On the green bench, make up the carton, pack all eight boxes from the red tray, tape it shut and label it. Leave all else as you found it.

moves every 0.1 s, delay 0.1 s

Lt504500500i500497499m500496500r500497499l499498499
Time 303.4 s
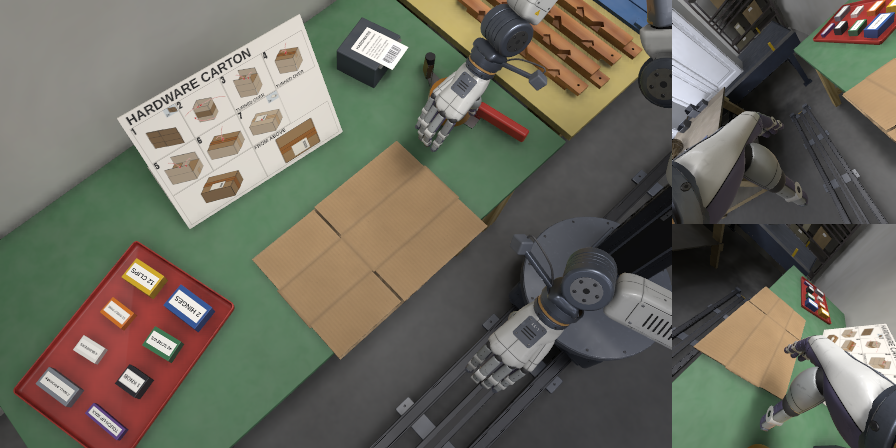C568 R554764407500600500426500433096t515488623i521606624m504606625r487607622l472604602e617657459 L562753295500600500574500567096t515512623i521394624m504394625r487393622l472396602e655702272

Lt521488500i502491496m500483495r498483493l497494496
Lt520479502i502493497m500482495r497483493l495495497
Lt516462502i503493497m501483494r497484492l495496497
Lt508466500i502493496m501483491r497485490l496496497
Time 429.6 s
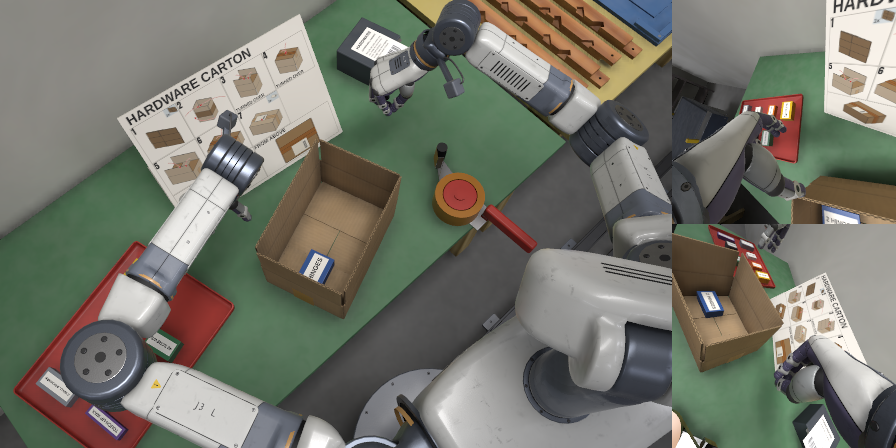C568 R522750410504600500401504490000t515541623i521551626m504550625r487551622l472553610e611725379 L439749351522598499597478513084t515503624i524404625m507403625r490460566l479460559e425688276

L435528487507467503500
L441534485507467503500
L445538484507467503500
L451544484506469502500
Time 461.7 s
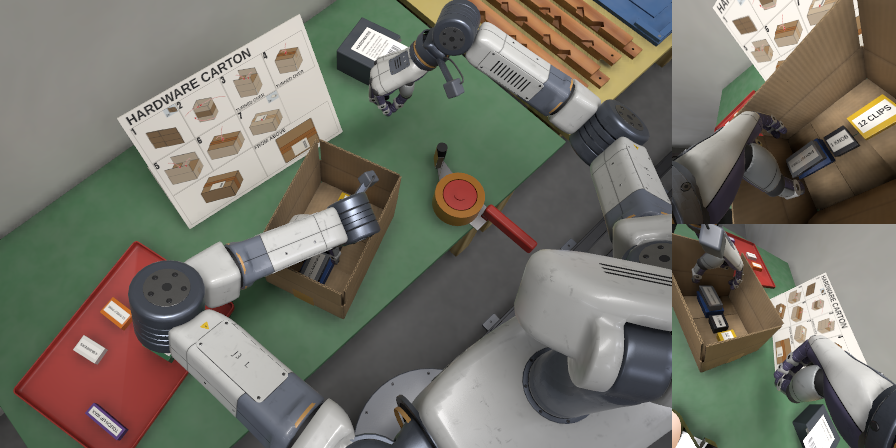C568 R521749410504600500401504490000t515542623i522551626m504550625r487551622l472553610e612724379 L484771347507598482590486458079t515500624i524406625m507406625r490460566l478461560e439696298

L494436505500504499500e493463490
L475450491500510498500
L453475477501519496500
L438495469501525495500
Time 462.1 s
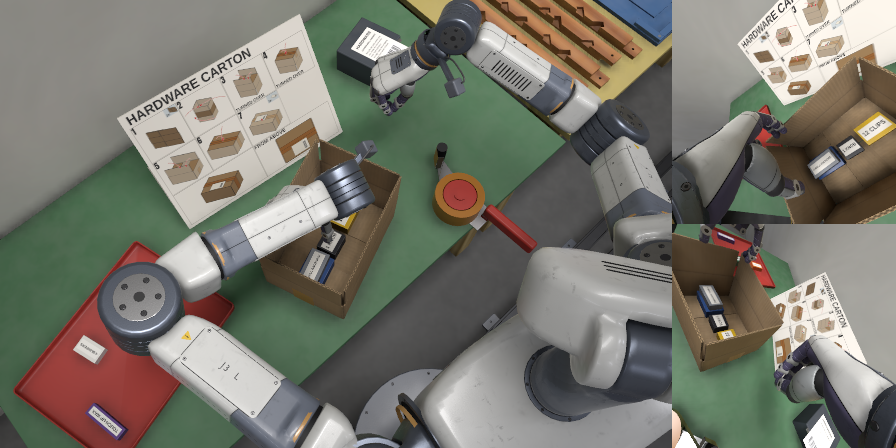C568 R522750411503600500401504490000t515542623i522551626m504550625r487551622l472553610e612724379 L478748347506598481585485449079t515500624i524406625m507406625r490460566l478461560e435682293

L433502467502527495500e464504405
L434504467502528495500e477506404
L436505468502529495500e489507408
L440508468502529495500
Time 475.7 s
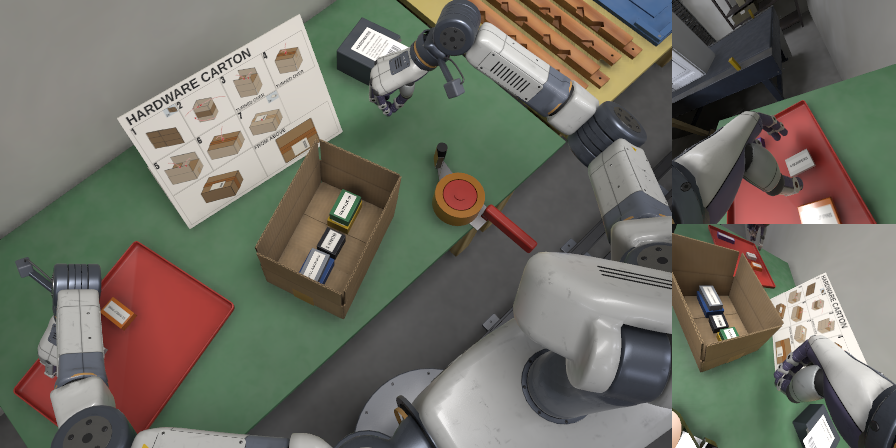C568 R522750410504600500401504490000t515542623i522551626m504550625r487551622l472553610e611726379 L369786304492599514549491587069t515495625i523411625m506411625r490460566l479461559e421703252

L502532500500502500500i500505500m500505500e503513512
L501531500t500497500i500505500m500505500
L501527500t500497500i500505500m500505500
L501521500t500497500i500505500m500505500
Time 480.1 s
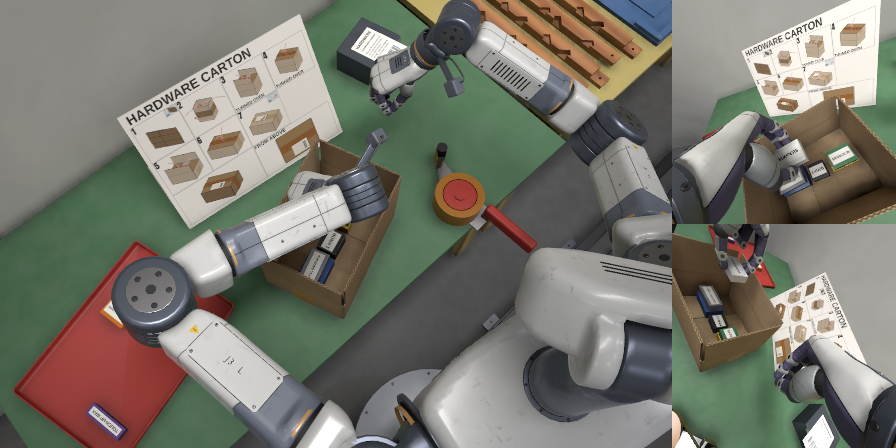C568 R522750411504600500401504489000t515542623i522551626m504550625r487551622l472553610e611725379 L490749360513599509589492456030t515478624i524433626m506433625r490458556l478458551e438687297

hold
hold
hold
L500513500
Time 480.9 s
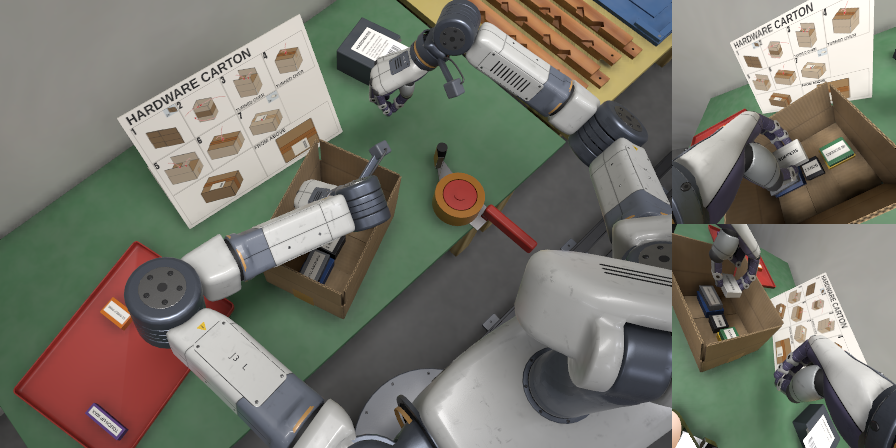C568 R522750411504600500401504490000t515542623i522551626m504550625r487551622l472553610e611725379 L490761360514599508589491455030t515478624i524433626m506433625r490457556l478458551e439694299

L500546500
L501544500
L501542499
L500538499e506520501
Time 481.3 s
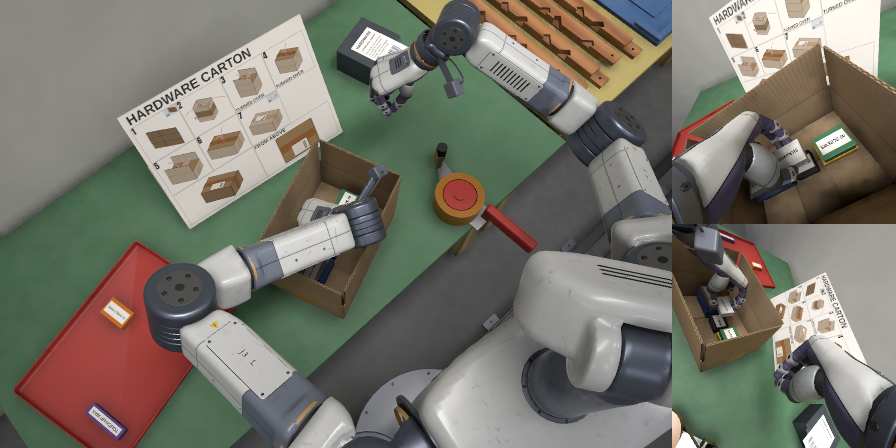C568 R522749411504600500401504490000t515542623i522551626m504550625r487551622l472553610e611725379 L491781361514599509589491455030t516478624i524433626m506433625r490457556l478458551e441704300

L500532500e506514502
L500524500
L500516500
L500508500
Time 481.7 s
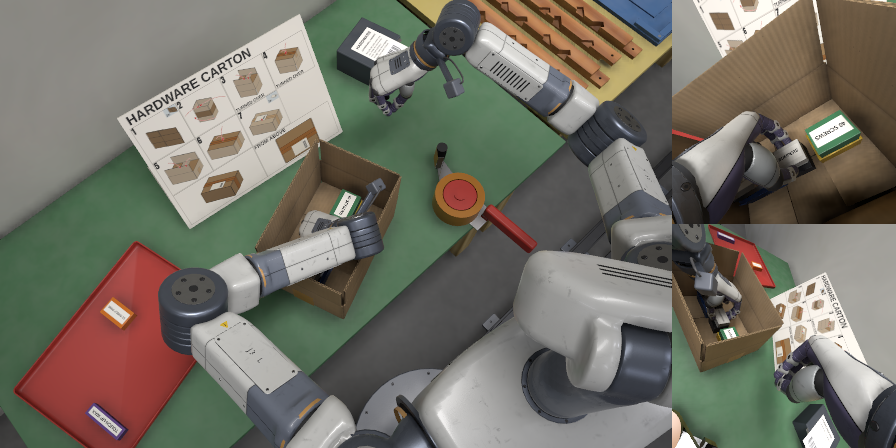C568 R522750411504600500401504490000t515542623i522551626m504550625r487551622l472553610e611725379 L491793360514599509589491455030t516478624i524433626m506433625r490457556l478458551e444711300

hold
hold
hold
Lt501491499i499505499m500505499
Lt499500500i500501500m500501500
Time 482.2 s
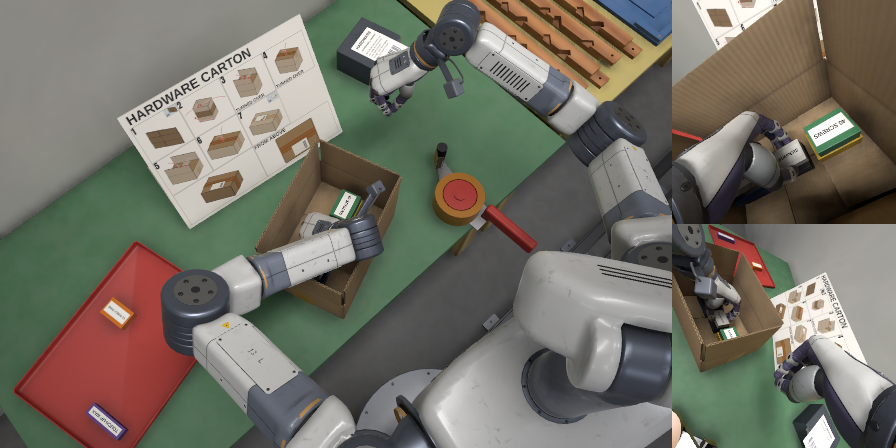C568 R521750410504600500401504490000t515542623i522551626m504550625r487551622l472553610e611725379 L491794360514599509589491455030t516478624i524433626m506433625r490457556l478458551e444713300

Lt500502500i500498500m500498500
Lt500504500i500496500m500496500
Lt500509500i500487500m500487500r500501502l500501501
Lt500514500i500484500m500484500r501503503l501502505
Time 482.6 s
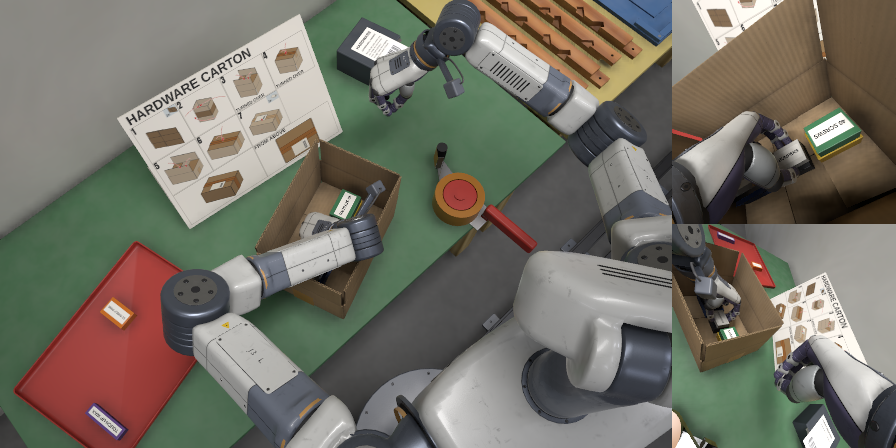C568 R522750410504600500401504490000t515542623i522551626m504550625r487551622l472553610e611725379 L491794360514599509589491455035t515481624i524431626m506431626r490457556l478458551e444713300

Lt500508500m500488500r500502506l500501504
Li500494500r500501504l501502504
Lt500499500l501501504
Lr500500502l501501504
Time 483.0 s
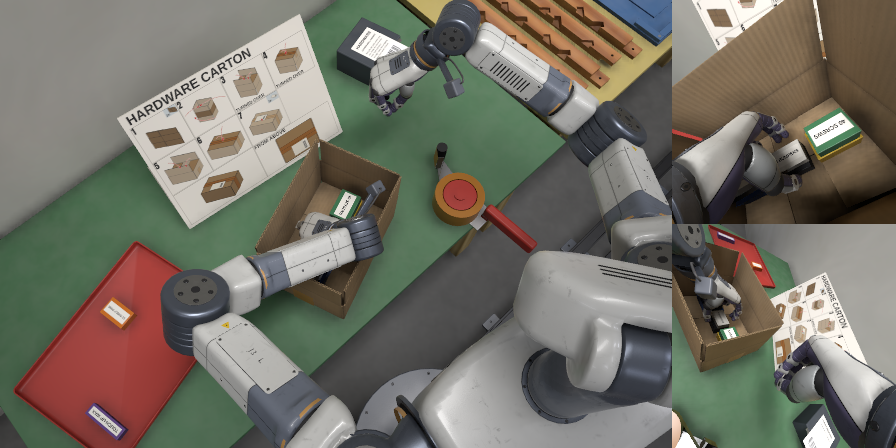C568 R522750410504600500401504490000t515542623i522551626m504550625r487551622l472553610e611725379 L491794360514599509589491455060t515491625i524416626m506416626r490460561l478460555e444713300

Lr500500502
Lr500500502
L500493500r500500502l500500501
L500479500r500500502
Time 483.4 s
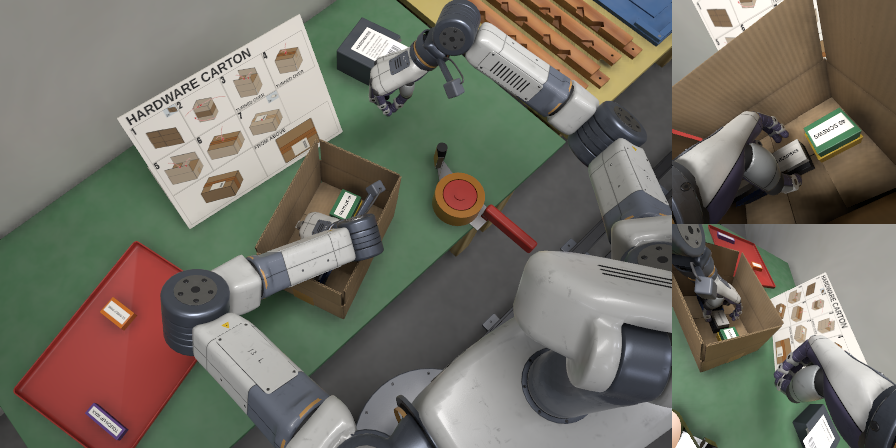C568 R522750410504600500401504490000t515542623i522551626m504550625r487551622l472553610e611725379 L491794360514599509589491455060t515491625i524416626m506416626r490460563l479461559e444713300

L500463500r500500502
L499452500e491471499
L499443500e491464499
L500436501e491463497
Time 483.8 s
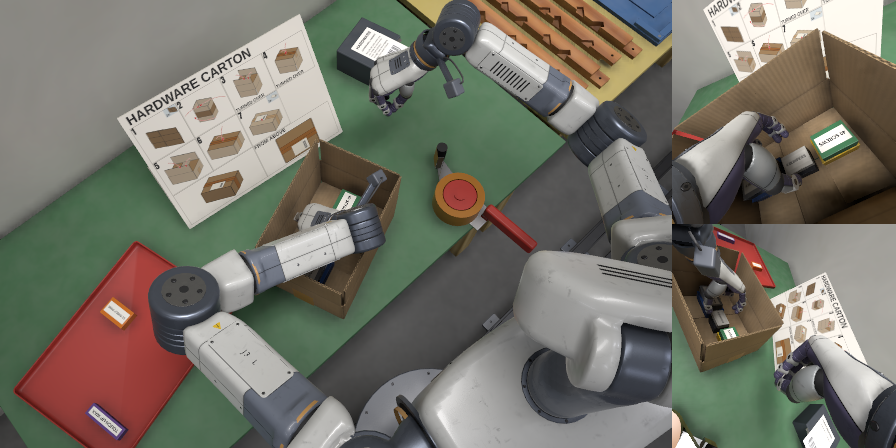C568 R521750410504600500401504490000t515542623i522551626m504550625r487551622l472553610e611725379 L490781360514599509589492455060t515491625i524416626m506416626r490460566l478461559e442705300

L496433497499499500500e492464494
Re501499500 L489435490498496500500e489464488
L475452477497490499500e483473477
L459477463496484499500e475487463
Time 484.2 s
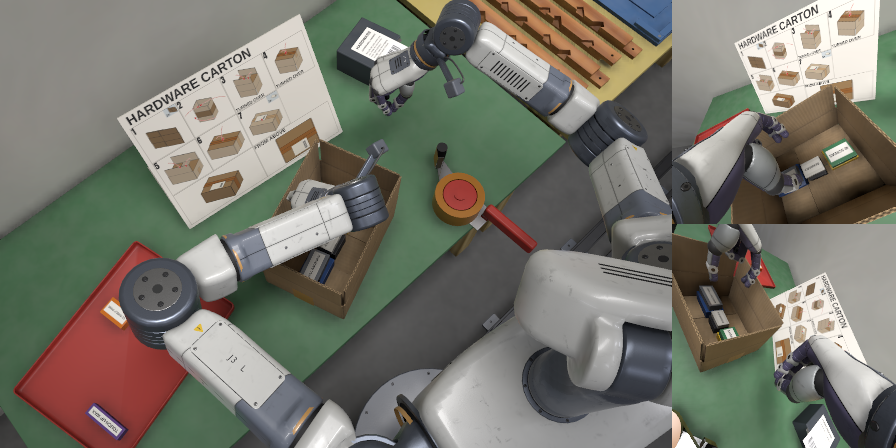C568 R522750411504600500401504490000t515542623i522551626m504550625r487551622l472553610e611725379 L488753359514599509590491458060t515491625i524416626m506416626r490460566l478461559e437690297

L447496453495480499500e472496453
L443504449495478499500
L444505449495478500500
L445506449494478500500
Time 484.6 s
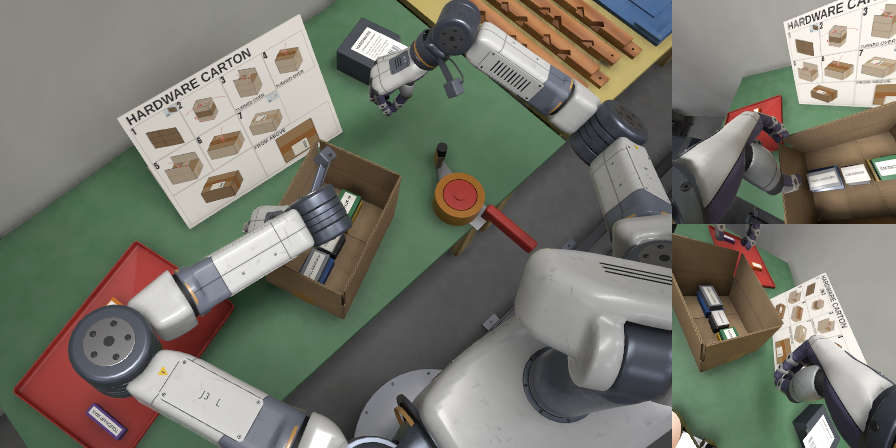C568 R521749411504600500401504489000t515542623i522551626m504550625r487551622l472553610e611724379 L468748341513599507598488483060t515491625i524416626m506416626r490460566l478461559e426686278

L445506449494478500500e485501440
L444508450495478500500e490502440
L444511452495479499500e495504443
L443515453495479499500e499504447
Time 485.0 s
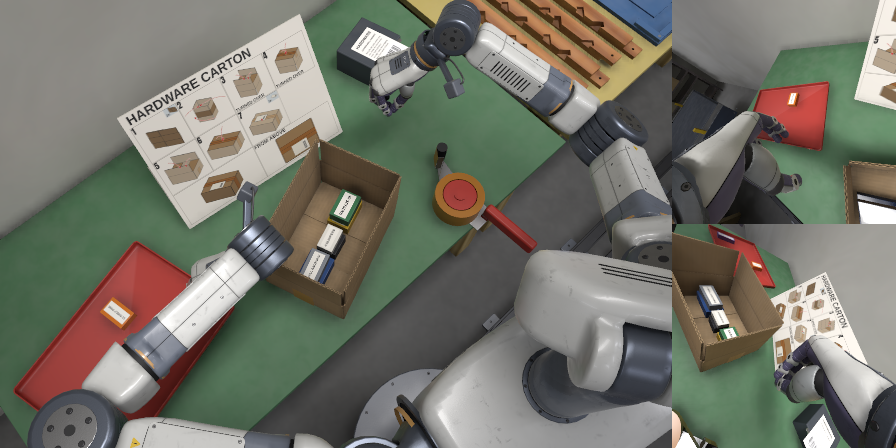C568 R522750411504600500401504490000t515542623i522551626m504550625r487551622l472553610e611725379 L445750320512599504598487516060t515491625i524416626m506416626r490460566l478461559e420688253

L443519453495479500500
L444522454495480500500
L445523456495480500500
L445524457495480500500
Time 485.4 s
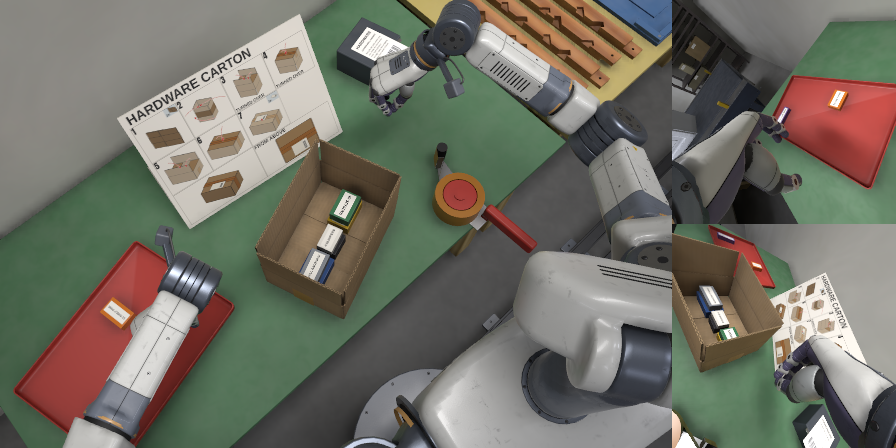C568 R522749410504600500401504490000t515542623i522551626m504550625r487551622l472553610e611725379 L421758300513599501589488545060t515491625i524416626m506416626r490460566l478461559e420690232

L444524457495480500500
L444524457496481500500
L446527457496481500500e501502494
L450532460496482501500
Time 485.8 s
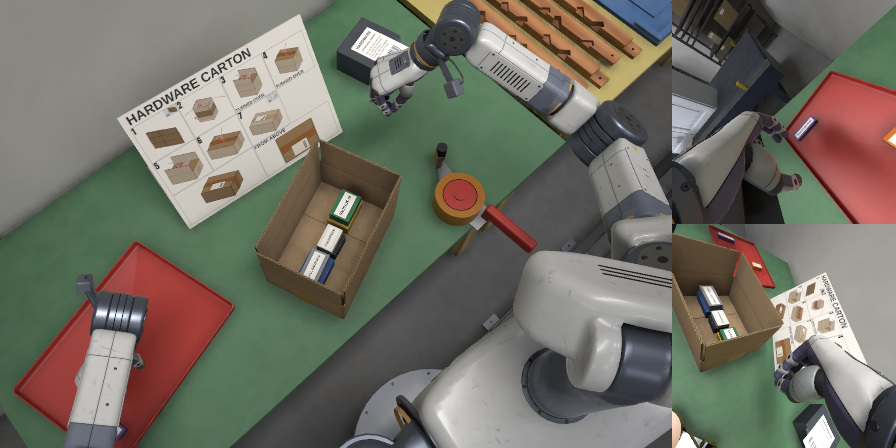C568 R522750411504600500401504490000t515542623i522551626m504550625r487551622l472553610e611725379 L398768282515599498572491569060t515491625i524416626m506416626r490460566l478461559e422693222

L462535472497487501500
L480538486498493501500
L495529497
L501514501
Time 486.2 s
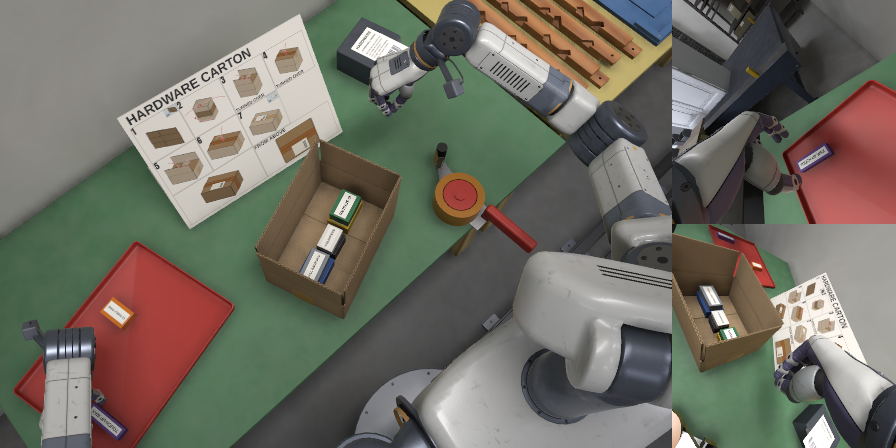C568 R521750410504600500401504490000t515542623i522551626m504550625r487551622l472553610e611725379 L382782269515599496557494582060t515491625i524416626m506416626r490460566l478461559e422696225

hold
hold
hold
L500513501t500496500i500504500m500505500
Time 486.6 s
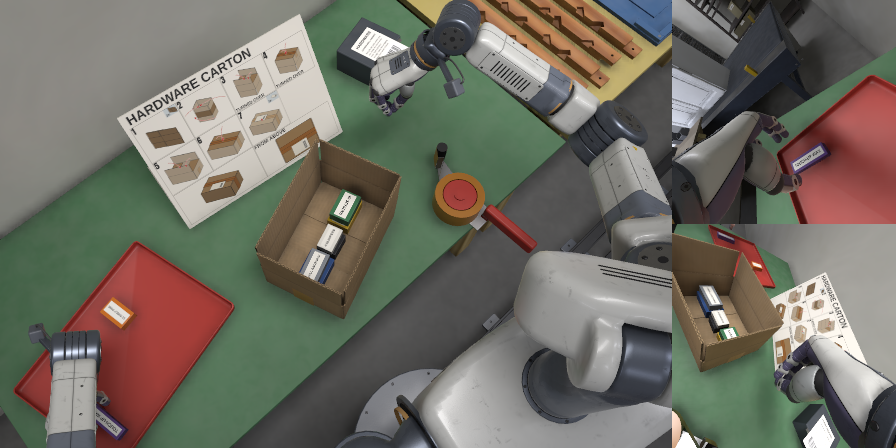C568 R522750411504600500401504490000t515542623i522551626m504550625r487551622l472553610e611725379 L382786269514599496557495582060t515491625i524416626m506416626r490460566l478461559e421697226

L500526501500501500500
L501532501t500496500m500505500
L501531500500501500500t500496500i500505500m500506500
L501527500t500496500i500505500m500506500
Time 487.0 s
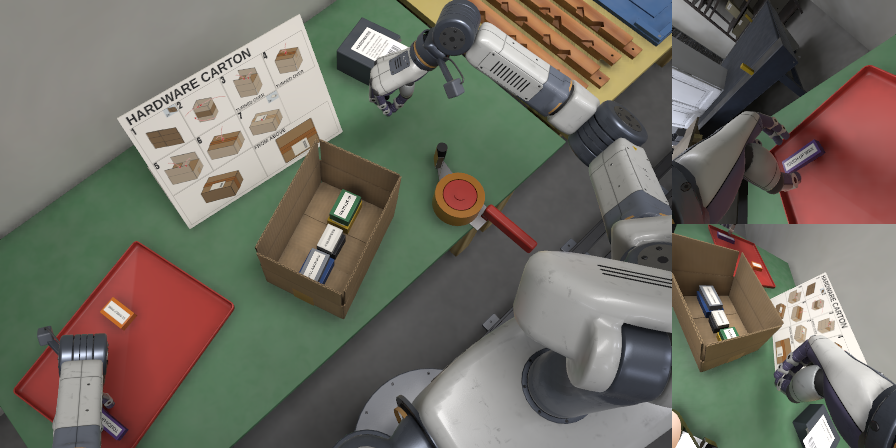C568 R522750411504600500401504490000t515542623i522551626m504550625r487551622l472553610e611725379 L382795269514599496558495582052t515487625i524419626m506421626r490460566l478461559e421700230

L500521500t500496500i500506500m500506500
L500511500t500496500i500507500m500506500
Lt500496500i500507500m500506500
L500500500t500496500i500507500m500506500
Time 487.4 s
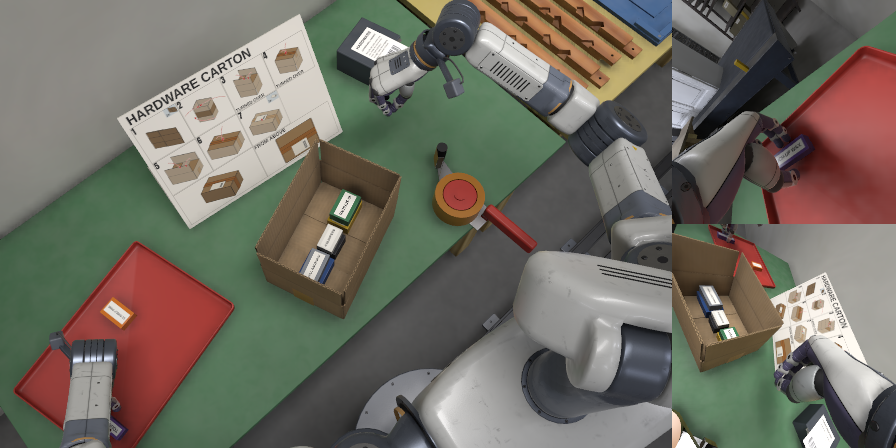C568 R521750410504600500401504490000t515542623i522551626m504550625r487551622l472553610e611725379 L383803269515599496558495581041t515483625i524426626m506428626r490460566l478461559e421704234

Lt500495500i500507500m500506500
Lt500495500i500507500m500506500
Lt500495500i500507500m500506500
Lt499494499i500507499m500506499
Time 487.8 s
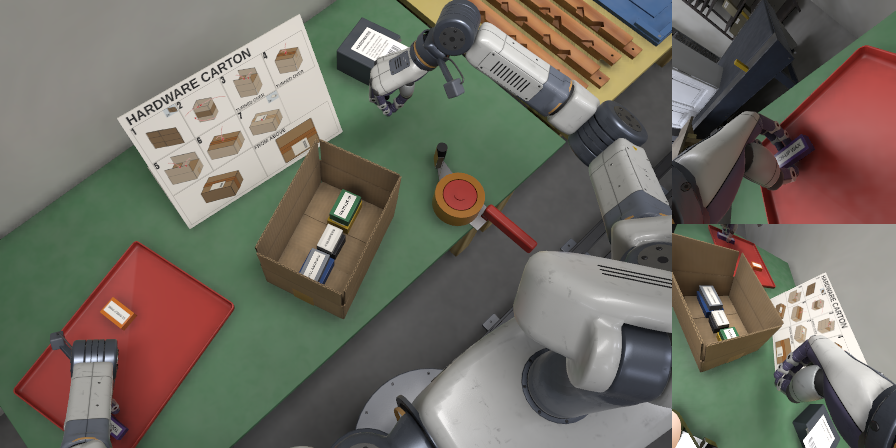C568 R522750410504600500401504490000t515542623i522551626m504550625r487551622l472553610e611725379 L383804269514599496558495581028t516478625i524435626m506435626r490460566l478461559e421704234

Lt499494499i500507499m500506499
Lt500496499i499503499m500502499
Lt501489498i499505499m499505498r500500498l500500499
Lt502482495i498507497m499507496r500500497l501500497
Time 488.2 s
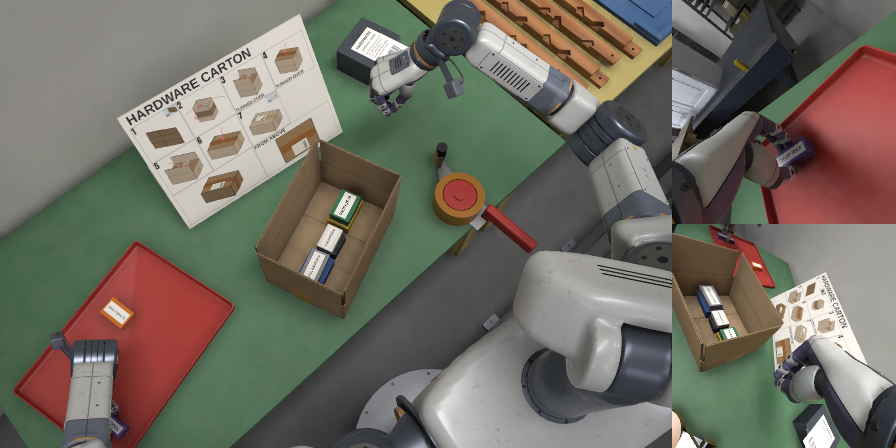C568 R522750410504600500401504490000t515542623i522551626m504550625r487551622l472553610e611725379 L383804269514599496558495581022t515476625i524440626m507439626r490460566l478461559e421704234

Lt502480495i499509497m499508496
Li498510497m500510496r500500497l501499497
L500497500r500500497l501499497e499496502
L500484500
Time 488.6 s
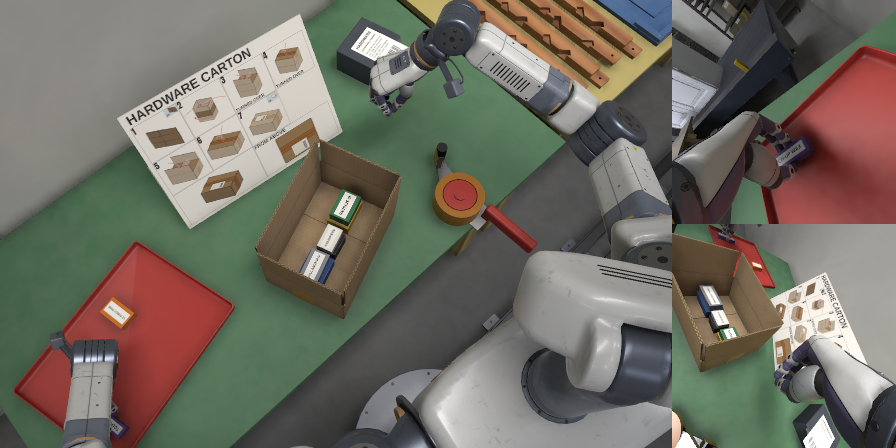C568 R522750410504600500401504490000t515542623i522551626m504550625r487551622l472553610e611725379 L383804269514599496558495581020t515474624i524439626m506439625r490460563l479461556e421704234

L500468501500501500500t502481495m499509496r500500497l500500498
L504452503500502500500l500500498
L510443507500504500500
L524446519500510500500r500499498l500499498
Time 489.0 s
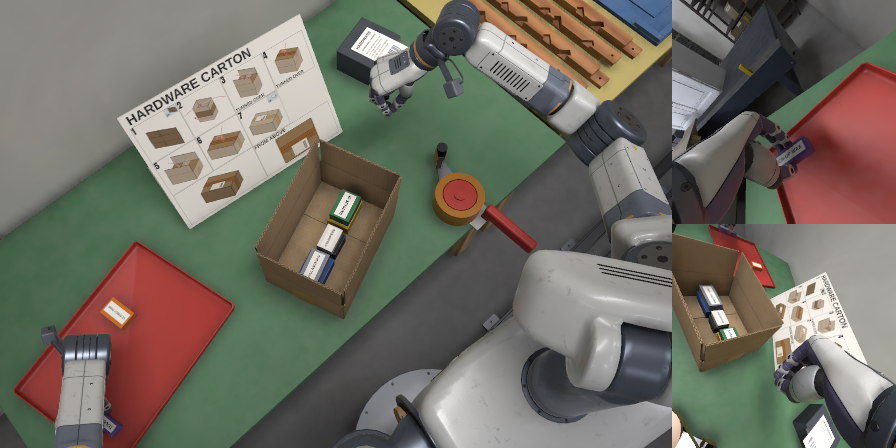C568 R521750411504600500401504490000t515542623i522551626m504550625r487551622l472553610e611725379 L383794269514599496559495581020t515474624i523440626m506440626r490460560l479460554e421698228

L538454531500516499500
L548463540499521499500
L553470543499523500500r500499499l500499499e496493514
L556473545500524500500e494491523
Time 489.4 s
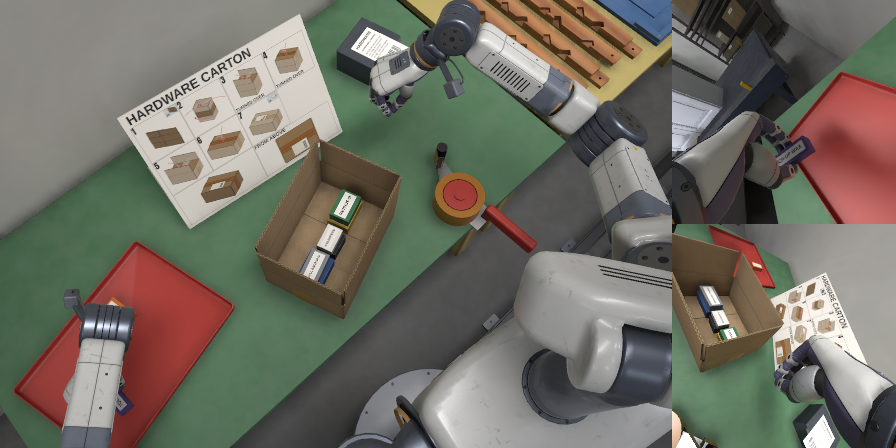C568 R522750410504600500401504490000t515542623i522551626m504550625r487551622l472553610e611725379 L394773279513599494571494570020t515474624i523440626m506440625r490459557l479459552e422694224

L556473545500523499500
L556473544500523499500r499499499
L556474544500523499500
L557477545500523499500e499491550
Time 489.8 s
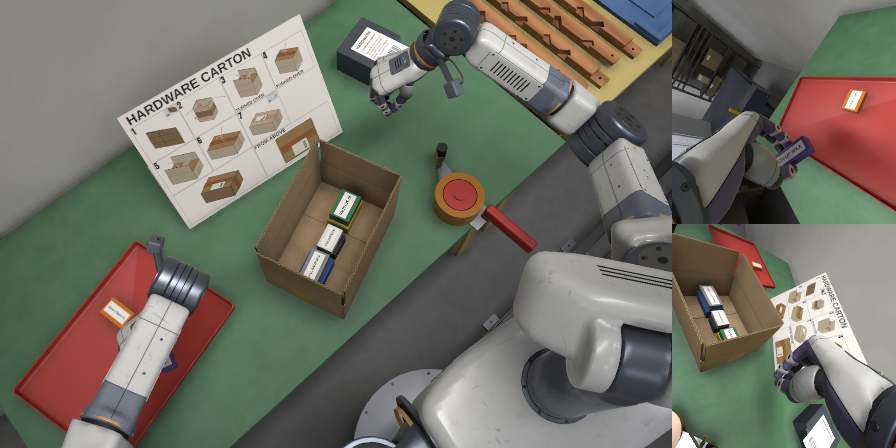C568 R522750410504600500401504490000t515542623i522551626m504550625r487551622l472553610e611725379 L420759299510599489592495538020t515474624i523440626m506440625r490458557l478458551e420691236

L558481546500523499500e503485558
L558486547500522499500e510472566
L559491547500522499500e518465570
L559494547500521500500e524470569
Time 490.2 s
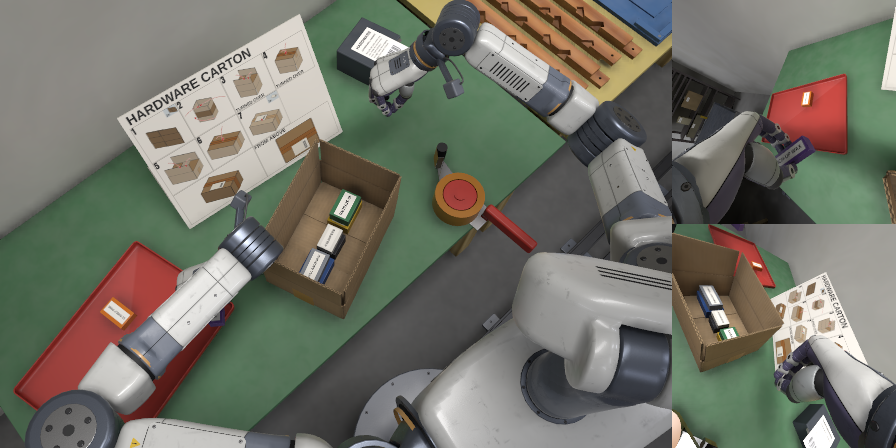C568 R521750410504600500401504490000t515542623i522551626m504550625r487551622l472553610e611726379 L444751318506599486600495506020t515474624i523440626m506440625r490458556l478458551e421684260

L560497546500521500500e528486565
L559498546500520499500e530497559
L556499545500520499500e532500553
L548500538500517499500e531500543
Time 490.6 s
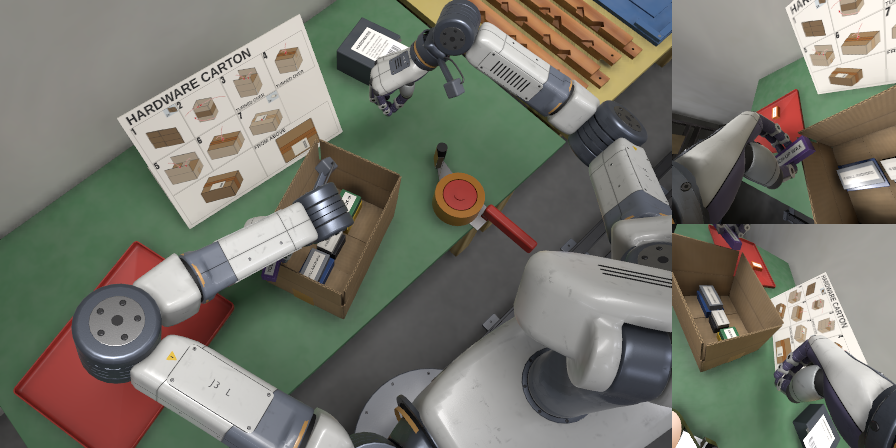C568 R522750411504600500401504490000t515542623i522551626m504550625r487551622l472553610e611725379 L469749338501599485597495475020t515474624i523440626m506440625r490458556l478458551e433676288

L537500529501513500500e524500530
L521499516501507500500
hold
hold
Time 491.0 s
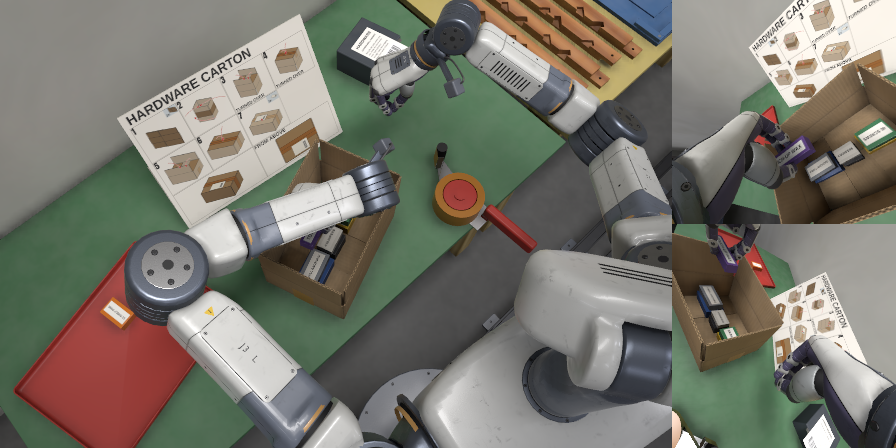C568 R522750411504600500401504490000t515542623i522551626m504550625r487551622l472553610e611725379 L486749350498599485590495457020t515474624i523440626m506440625r490458556l478458551e443676302

hold
hold
L500514501
L500530500
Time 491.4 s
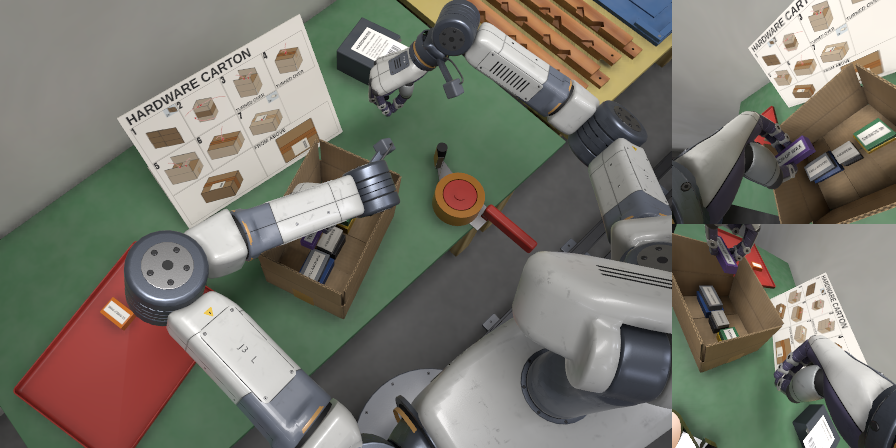C568 R521750410504600500401504489000t515542623i522551626m504550625r487551622l472553610e611725379 L485749350499599485590495457020t515474624i523440626m506440625r490458556l478458551e443676302

L498542495
L495546490e498524501
L493548484e495525497
Re500500500 L493544483e495524495
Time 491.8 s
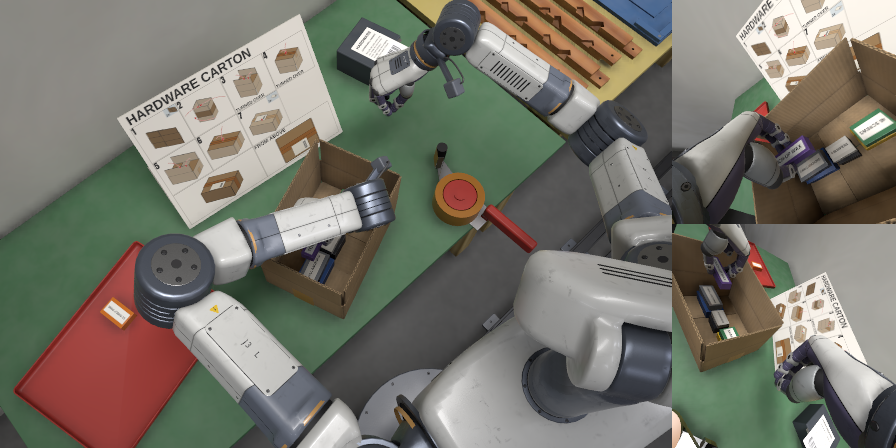C568 R521750411504600500401504490000t515542623i522551626m504550625r487551622l472553610e611725379 L484765348499599485590495457020t515474624i523440626m506440625r490458556l478458551e443685303

L495540487e497523497
L497535494e502520501
L499527498
L500518500
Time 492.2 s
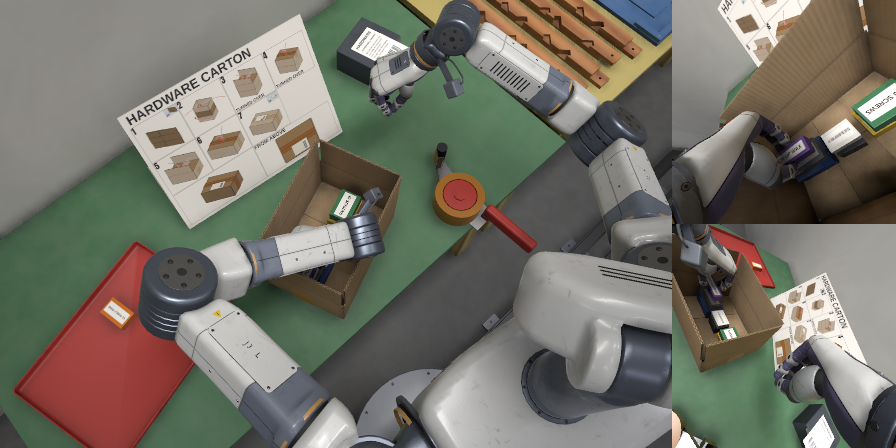C568 R521749410504600500401504490000t515542623i522551626m504550625r487551622l472553610e611725379 L482782343499599485590495457020t515474624i523440626m506440625r490458556l478458551e442695302

L500509500
hold
hold
hold
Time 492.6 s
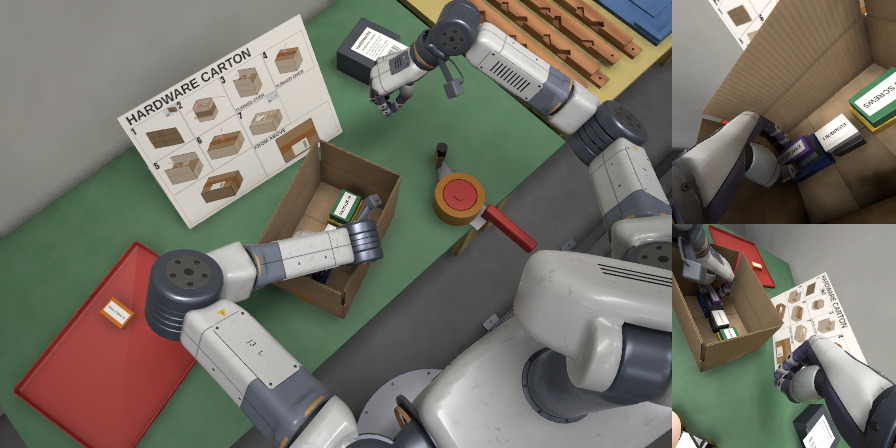C568 R522750410504600500401504490000t515542623i522551626m504550625r487551622l472553610e611725379 L482787343499599485590495457020t515474624i523440626m506440625r490458556l478458551e443698303

hold
Lt501490498i500505498m500504498
Lt501500500i500501500m500501500
Lt500502500i500498500m500498500
Lt500504500i499496500m500496500
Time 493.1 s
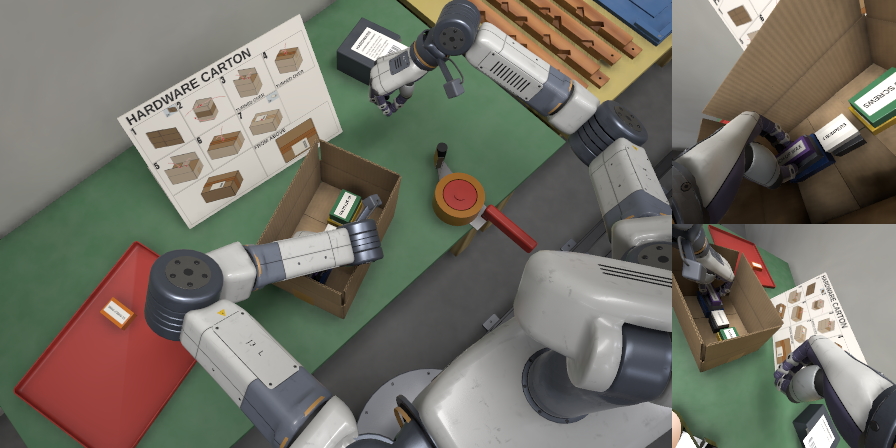C568 R522750410504600500401504490000t515542623i522551626m504550625r487551622l472553610e611725379 L482787343498599485590495457022t515476625i524439626m506439626r490458556l478458551e443698303

Lt500509499i499486499m500486499r500501502l500501501
Lt500521499i500477499m500476499r501503503l501503503
Lt500521500i500473500m500475500r500502506l501502505
Lt500513500i501482500m500482500r500501504l500501503
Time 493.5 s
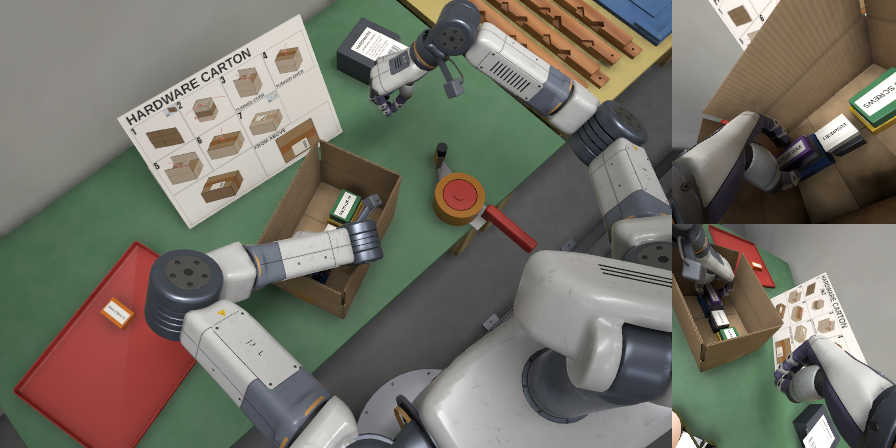C568 R522750410504600500401504490000t515542623i522551626m504550625r487551622l472553610e611725379 L482787343498599485590495457053t515490624i523422626m506421625r490460558l478460553e443698303

Lr500500503l500500502
Lr500500502l500500502
Lr500500502
Lr500500502
L500493500r500500502l501500502
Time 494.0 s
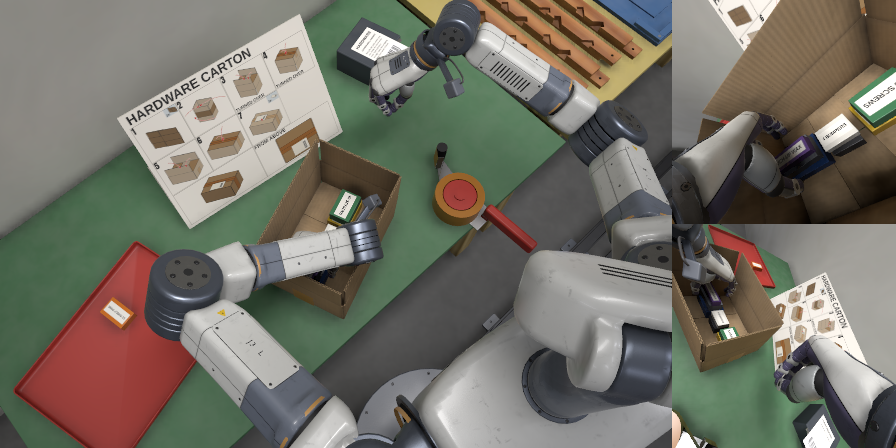C568 R522750410504600500401504490000t515542623i522551626m504550625r487551622l472553610e611725379 L482787343498599485590495457074t515498624i524409626m506409625r490460563l478461557e443698303

L500480500r500500502
L502466503r500500502e496478498
Re500501500 L504455508l500500501e499472500
L506447514l500500501e501469501
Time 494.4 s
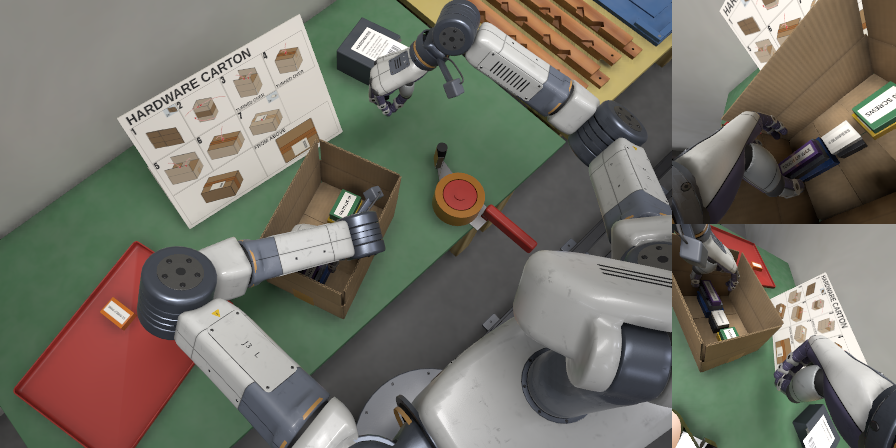C568 R521750410504600500401504490000t515542623i522551626m504550625r487551622l472553610e611725379 L483777344499599485590495457074t515498624i524409626m506409625r490460566l479461559e442693302

L508441518e504466502
L497442513500497500500e498466494
L476450503502491500500e487471480
L454468494503485500500e477484468
